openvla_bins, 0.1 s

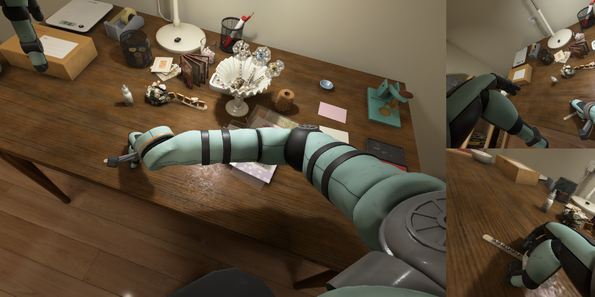R -244 24 625, -47 58 66, -27 -81 52, 14, tips 15 21 90, 15 58 91, 5 37 62. L -210 -127 266, -9 56 83, 45 76 -47, 81, tips 13 10 103, 18 -89 104, 3 -90 105. Camera 549, 9 -56 -83

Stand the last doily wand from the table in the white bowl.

128 128 128 128 128 128 24 128 130 128 128 126 128 128 128 128 128 128 128 128 128 128 255 128 128 128 128 128 128 128 128 128
